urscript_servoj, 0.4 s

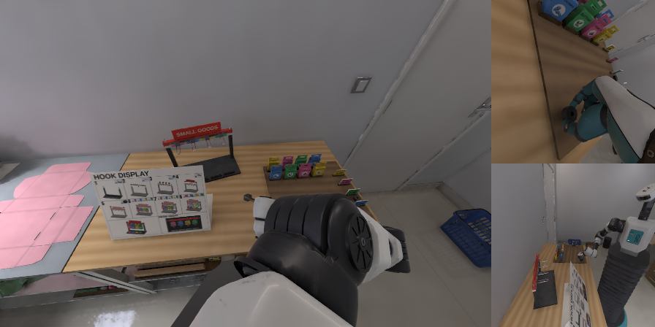R joints -44 33 125 -5 -104 109, 91 -435 40, -26 2 -97, -9 -100 0, 12, tips 15 28 124, 15 67 125, 7 44 68, -10 40 60, -21 40 54. Torso joints 449. Base. Head -56 46. Camera 33 -71 733, 39 -57 -72, -82 -57 0
servoj([-0.7745, 0.5795, 2.1747, -0.0882, -1.8159, 1.9012])
rq_move(224)
set_thumb([0.015, 0.028, 0.124])
set_index([0.015, 0.067, 0.125])
set_middle([0.007, 0.044, 0.068])
set_ring([-0.010, 0.040, 0.060])
set_little([-0.021, 0.040, 0.054])
set_torso([0.449])
set_base([0.000, 0.000, 0.0000])
set_head([-0.9695, 0.8022])

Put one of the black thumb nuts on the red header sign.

servoj([-0.6281, 0.8046, 2.1704, 0.0576, -1.8191, 1.6777])
rq_move(255)
set_thumb([0.016, 0.038, 0.121])
set_index([0.017, 0.056, 0.122])
set_middle([0.007, 0.044, 0.064])
set_ring([-0.010, 0.041, 0.057])
set_little([-0.021, 0.041, 0.052])
set_base([0.000, 0.000, -0.0001])
set_head([-0.9681, 0.8008])
